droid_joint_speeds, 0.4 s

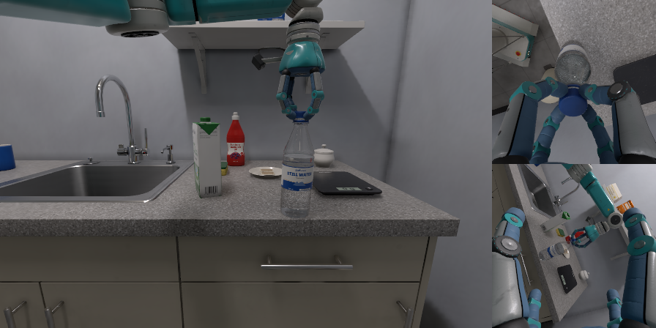R joints 37 28 -1 138 88 -67 72, 328 -71 322, 15 99 -7, 96 -13 27, 126, tips 0 -73 123, 72 0 123, 0 72 123, -72 0 123. L joints 95 61 -75 77 -77 96 106, 536 307 213, 3 -1 -100, 36 93 0, 24, tips 0 17 121, 18 0 120, 0 -20 121, -19 0 121. Torso joints 472. Camera 139 65 210, 69 69 -21, 71 -71 0

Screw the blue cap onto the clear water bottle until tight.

[0.00, 0.00, 0.00, 0.00, 0.00, 0.00, 0.00, 0.00, 0.000, 0.000, 0.000, 0.000, 0.000, 0.000, 0.000, 0.000, 0.000, 0.000, 0.000, 0.000, -0.06, -0.03, 0.11, -0.02, -0.06, 0.06, -1.74, 0.93, 0.000, 0.000, 0.000, 0.000, 0.000, 0.000, 0.000, 0.000, 0.000, 0.000, 0.000, 0.000, 0.000]
